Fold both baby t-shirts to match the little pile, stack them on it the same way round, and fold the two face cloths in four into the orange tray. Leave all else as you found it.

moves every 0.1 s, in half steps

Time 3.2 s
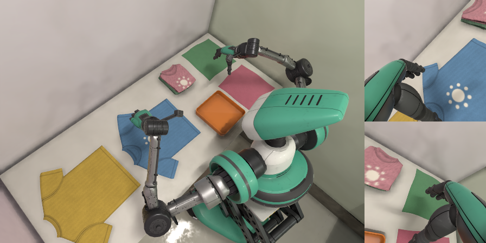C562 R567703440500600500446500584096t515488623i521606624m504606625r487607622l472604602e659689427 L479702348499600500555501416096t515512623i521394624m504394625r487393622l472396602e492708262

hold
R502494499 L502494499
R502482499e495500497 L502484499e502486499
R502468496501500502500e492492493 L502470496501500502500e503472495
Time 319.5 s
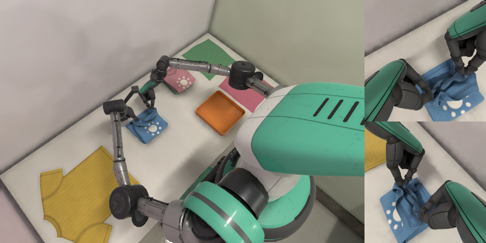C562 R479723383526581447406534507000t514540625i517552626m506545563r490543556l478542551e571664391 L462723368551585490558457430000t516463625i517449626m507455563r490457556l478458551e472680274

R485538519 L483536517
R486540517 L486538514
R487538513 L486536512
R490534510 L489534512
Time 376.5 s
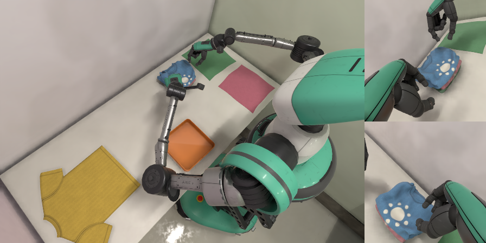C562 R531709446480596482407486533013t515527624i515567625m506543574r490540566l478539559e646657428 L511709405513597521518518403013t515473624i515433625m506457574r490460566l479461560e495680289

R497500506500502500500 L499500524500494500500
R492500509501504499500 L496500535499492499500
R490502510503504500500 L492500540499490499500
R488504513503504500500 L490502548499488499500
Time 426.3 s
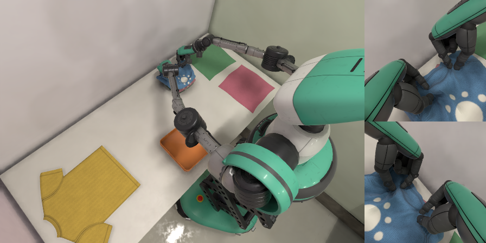C562 R515733461489598486404493529000t515535625i517550625m506545563r490543556l478542551e616668423 L503732447521596518545506411002t516465624i516440624m507456567r490459560l479460554e519668336

Lm500500503r500500503l500500502
Lm500500503l500500502
Lr500500502
Lt499499500i500503500m499500502r500500502l500501502
Lt500490497i501511497m499500500r499500500l500501500
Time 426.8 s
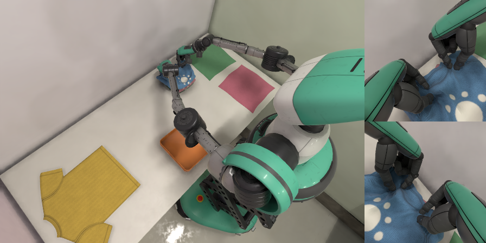C562 R515733461489598486404493529000t515535625i517550625m506545563r490543556l478542551e616668423 L503732447521596518545506411002t516465624i516440625m506457571r490459564l479461558e519668336

Lt501480492i503521491m500500498r499500498l500500498
Lt503472488i505527487m500500497
L499504501i504522489m500500497r500500497l501499498
Lm500500497r500499497l501499498
Lt502475488i504523488m500500497l501499498
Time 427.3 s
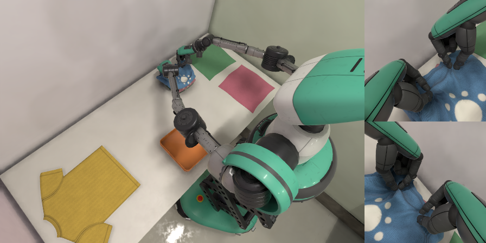C562 R515733461489598486404493529000t515535625i517550625m506545563r490543556l478542551e616668423 L503733446521596518545506411000t517460623i517446624m506456568r490459560l479460555e519668336

L500506503i504524488m500500497r500499497l500499498
Lt502475488m500500497l500500498
Lr500499497l500500498
Lt503474487i505524487m500499498l500499498
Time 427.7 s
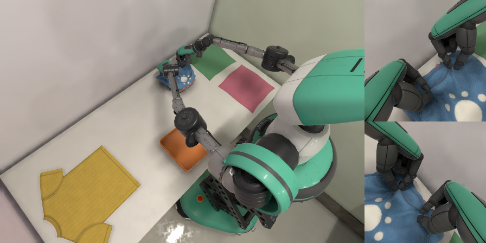C562 R515733461489598487404493529000t515535625i517550625m506545563r490543556l478542551e616668423 L503733447521596518545506411000t516460623i517447624m506456564r490458557l478459552e519668336

hold
Lr500499499
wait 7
R500502500 L500500500501500501500
R501494499501500501500 L500494500
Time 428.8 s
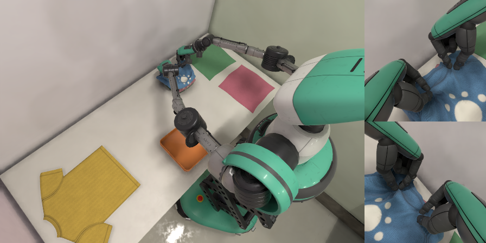C562 R515733461489598486404493529000t515535625i517550625m506545563r490543556l478542551e616668423 L503733447521596518545507411000t516460623i517447624m506455563r490457556l478458551e519668336

R500486497503500503500 L500486500503500503500e474496486
R501480496504500504500 L503478497504500504500e469492484
R504472496506500506500 L506474494504500504500
R507468493506500506500 L507470493504500504500
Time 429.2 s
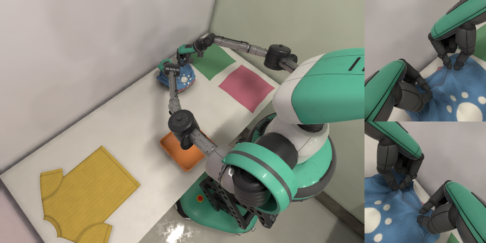C562 R515729460486598489405490528000t515535625i517550625m506545563r490543556l478542551e620667424 L503729446518596520545510411000t516460623i517447624m506455563r490457556l478458551e513667332

R508470491504500504500 L507472493504500504500
R507472490504500504500 L506472491506500506500t502475488
R508470491504500504500 L508472491
R510472490504500504500 L510472490504500504500t498505503i499495503m500501511r500503510l501503509
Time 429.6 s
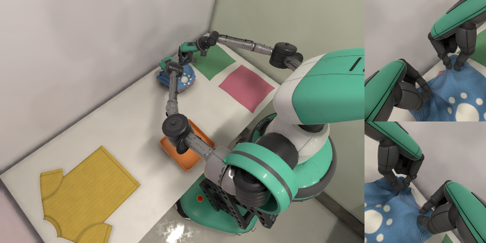C562 R517723459483598493405486528000t515535625i517550625m506545563r490543556l478542551e626665426 L504723445515596523544515412000t517456622i517448623m506455563r490457556l478458551e508667328

R507480493 L507480493t498502503i499498503
Li500500502
Lt500499500i501505499
Lt501485495i503517494m500500499r500500499l500500499
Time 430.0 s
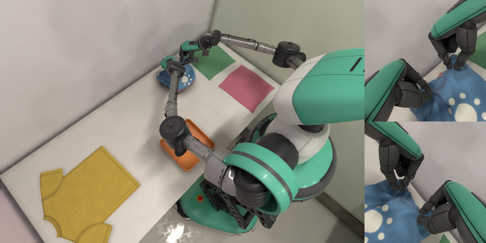C562 R518720458482598494405484528000t515535625i517550625m506545563r490543556l478542551e628665426 L505721444514596525544516412000t515459625i516446626m506456574r490460566l479461560e506667326

Lt503474488i505526487m500500497r500500497l500500497
Lt502477490i504522489l501500497
R501498499 L500496497t502483493i503517492m500500498
R503494497 L497494494t501496497i501504497m500501500r500500501l501500500
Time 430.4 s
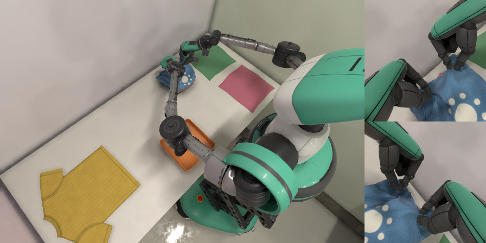C562 R518720458482598494405485528000t515535625i517550625m506545563r490543556l478542551e628665426 L505720444514596525544516412000t515457624i517448625m506456571r490460563l479461557e506667326

R504490496501500501500 L493488493501502499500t500518501i499484501m500500502r500500502l500500502
R504486493 L488482489t500525500i498475501m500500503
R507482490501500501500 L487478485501504499500t500525501i499477501r500500502
R508480489503500503500 L488476480501504499500t500516500i499484500l500500501
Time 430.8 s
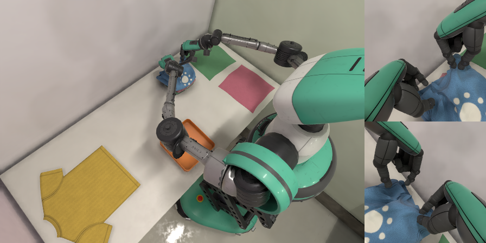C562 R519718457481598495405484528000t515535625i517550625m506545563r490543556l478542551e630664427 L503717442515596525543517411021t515478624i516427626m506457574r490460565l479461559e503666324

R510480487 L487476479503504497500
R508480486503498503500 L487474479503504497500i499497500
R510480487 L488476478501504496500
R511482486501500501500 L488476478500504497500i500501500
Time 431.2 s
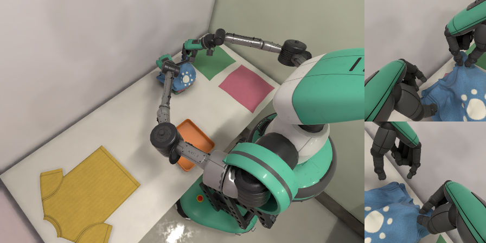C562 R521714454479598497406481527000t515535625i517550625m506545563r490543556l478542551e635662427 L501712438517595526541518411032t515485624i515421626m506457574r490460566l479461559e499665318

R514484486503500503500 L488478478500506497500t500499500
R512484484 L490478476501506499500i500502499
R512484484501500504500 L491478475500508500500
R512482484501500504500 L492480473500508500500
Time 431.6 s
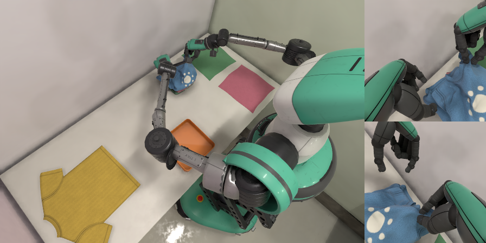C562 R523711452477597498406479527000t515535625i517550625m506545563r490543556l478542551e639661427 L499708433519595526537518409030t515485624i515423625m506457574r490460566l479461559e495664313

R514484483503500503500 L492480473500508500500
R514486480503500503500 L494480472499508499500
R517488480503500503500 L495480470499508499500
R517486480503498503500 L497480469500508500500
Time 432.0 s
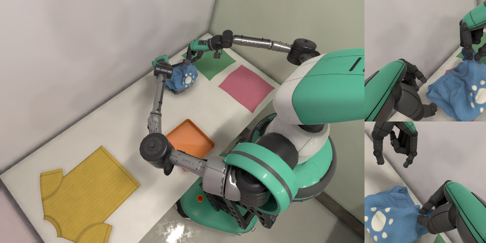C562 R526708448475597500407476527000t515535625i517550625m506545563r490543556l478542551e645660427 L497704427520595525532517407030t515485624i515423625m506457574r490460566l479461559e492662308

R515488481503498503500 L499482469500508500500e484488471
R514488480503500503500 L501484470e484488473
R514490483503500503500 L500486475500506500500
R511494486 L500492477499506499500
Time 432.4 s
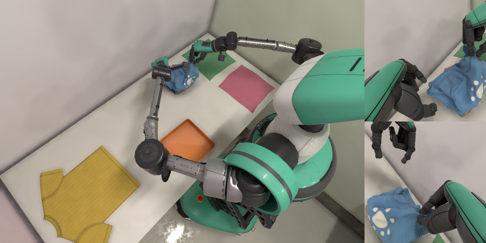C562 R530705445473596502407473526000t515535625i517550625m506545563r490543556l478542551e649659426 L498701421521595524528518406030t515485624i515423625m506457574r490460566l479461559e489661302

R508496491501500501500 L500492486
R504498496 L501496493
hold
hold
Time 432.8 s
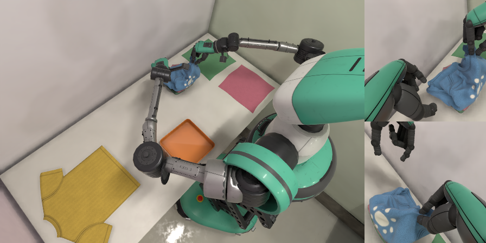C562 R531705444472596503407472526000t515535625i517550625m506545563r490543556l478542551e651659426 L498700419522595523527517405030t515485624i515423625m506457574r490460566l479461559e488660300

hold
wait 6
R504500493501500501500
R511500486
R515502479503500503500
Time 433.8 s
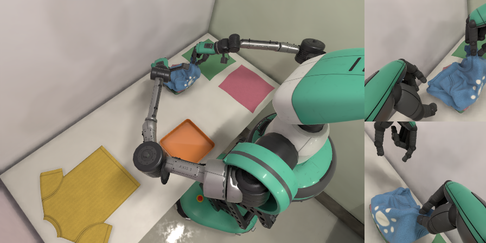C562 R532705442472596504408472525000t515535625i517550625m506545563r490543556l478542551e652658426 L498700419522595523527517405030t515485624i515423625m506457574r490460566l479461559e488660300

R518504476503500503500
R521508473503500503500
R522508471503500503500
R523510470504500504500
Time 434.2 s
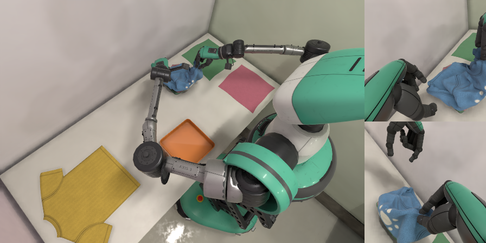C562 R536706437469595506408469525000t515535624i517550625m506545563r490543556l478542551e657658424 L498700419522595523527517405030t515485624i515423625m506457574r490460566l479461559e488660300

R522512471
R524512473503500503500
R522512474503498503500
R522516477503498503500
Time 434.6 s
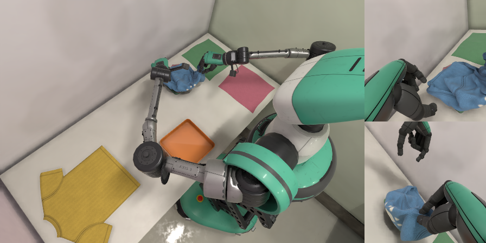C562 R541709431467594508409466524000t515535624i517550625m506545563r490543556l478542551e663657422 L498700419522595523527517405030t515485624i515423625m506457574r490460566l479461559e488660300

R521522478503500503500
R521524478503500503500
R521526476503500503500
R521528478504500501500
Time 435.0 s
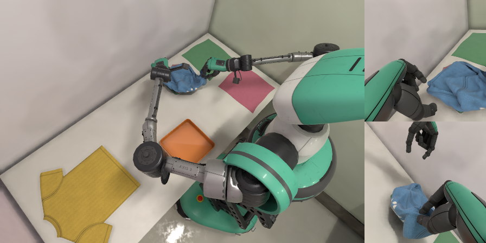C562 R545714427465593510410463523000t515535624i517550625m506545563r490543556l478542551e667658420 L498700419522595523527517405030t515485624i515423625m506457574r490460566l479461559e488660300

R521530478504500501500
R518530481503500503500
R518530481503500503500
R517530483
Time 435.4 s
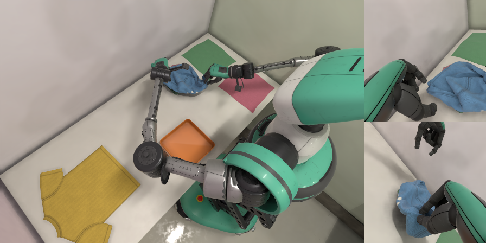C562 R549720424463592513411461522000t515535624i517550625m506545563r490543556l478542551e670659418 L498700419522595523527517405030t515485624i515423625m506457574r490460566l479461559e488660300

R517528483501500501500
R517530483501500501500
R517530483
R517532486501498501500
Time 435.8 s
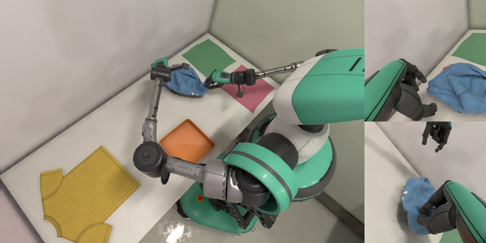C562 R552726420462592513411460522000t515535624i517550625m506545563r490543556l478542551e672661415 L498700419522595523527517405030t515485624i515423625m506457574r490460566l479461559e488660300

R515532487
R515534487501500501500e506510491
R514532486
R512530487501500501500
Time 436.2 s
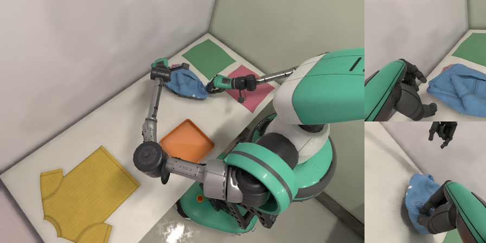C562 R555732418461591514411459522000t515535624i517550625m506545563r490543556l478542551e673663414 L498700419522595523527517405030t515485624i515423625m506457574r490460566l479461559e488660300

R513528490501500501500
R510522493
R508518494
hold
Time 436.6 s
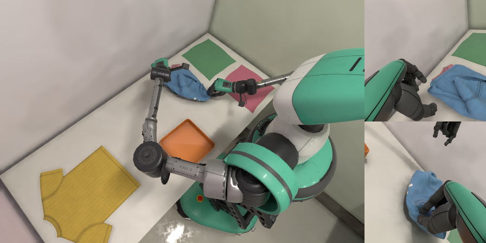C562 R557737417460591514412458522000t515535624i517550625m506545563r490543556l478542551e674666411 L498700419522595523527517405030t515485624i515423625m506457574r490460566l479461559e488660300

R501504499
hold
hold
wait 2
L500500486500498500500t500497500i500502500
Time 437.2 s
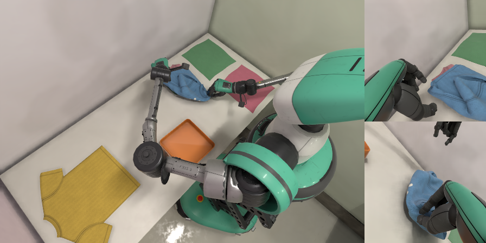C562 R557737416460591514412458522000t515535624i517550625m506545563r490543556l478542551e674667411 L498700419522595523527517405030t515485624i515423625m506457574r490460566l479461559e488660300

L501502473499496501500t500495500i500504500
L501506459499492504500i500504500
L502508449497490503500t500496500i500504500
L502512441497488503500t500496500i500504500
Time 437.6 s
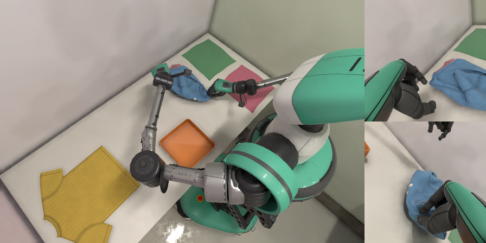C562 R557737416460591514412458522000t515535624i517550625m506545563r490543556l478542551e674666411 L498701410519595523532517407022t515479624i515427625m506457574r490460566l479461559e486661293

L505514438497488503500t500496500i500504500
L506516436496486504500i500502500
L506518436496486504500t501489498i501510498m500500498r500499499l500499499
L507520438496486504500t500499500i500501500m500500501r500500501l500500501
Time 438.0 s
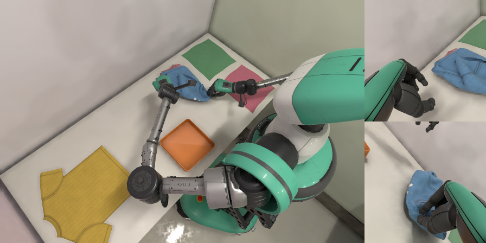C562 R557737417460591514412458522000t515535624i517550625m506545563r490543556l478542551e674666411 L499704397513596523541516410012t515472624i516434624m506457573r490460565l479461559e485662282

L509520439494488503500t501492499i501507499m500500499r500500499l500500499
L510520440494486503500t499504501i499496501m500500502r500500501l500500501
L510522440496486504500m500500501
L513524440493486504500i499496501e502498460
